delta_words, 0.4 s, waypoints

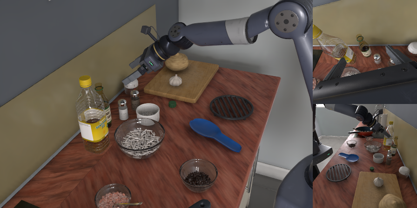R -115 533 1002, -79 60 9, 12 1 99, 110. Camera 757, -3 55 83, 100 5 0

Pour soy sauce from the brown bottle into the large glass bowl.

R left 21 down 25 near 1 close 5
